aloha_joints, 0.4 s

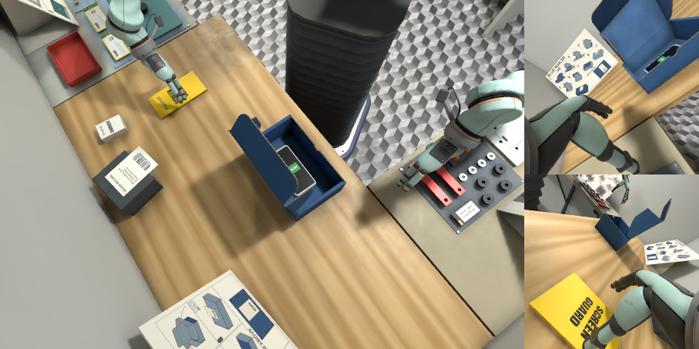R joints 30 75 -47 90 127 -52 -48, 438 -362 57, 0 2 -100, 49 87 2, 81, tips 12 -11 103, 17 85 105, 3 89 106. L joints 22 64 -22 114 75 -72 40, 464 298 132, 0 -1 -100, -94 35 0, 80, tips 13 7 104, 18 -86 105, 4 -86 105. Torso joints 311. Base. Camera 809 114 841, -27 -17 -95, -40 92 -5
[0.382, 1.117, -0.386, 1.986, 1.314, -1.259, 0.690, 0.99, 0.013, 0.007, 0.104, 0.018, -0.086, 0.105, 0.004, -0.086, 0.105, 0.522, 1.317, -0.818, 1.569, 2.217, -0.912, -0.839, 1.00, 0.012, -0.011, 0.103, 0.017, 0.085, 0.105, 0.003, 0.089, 0.106, 0.311, 0.000, 0.000, 0.000]

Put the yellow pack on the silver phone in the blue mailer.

[0.381, 1.117, -0.386, 1.986, 1.314, -1.259, 0.690, 1.00, 0.013, 0.007, 0.104, 0.018, -0.086, 0.106, 0.004, -0.086, 0.105, 0.517, 1.297, -0.822, 1.553, 2.203, -0.904, -0.849, 1.00, 0.012, -0.010, 0.104, 0.018, 0.088, 0.105, 0.004, 0.089, 0.106, 0.311, 0.000, 0.000, 0.000]
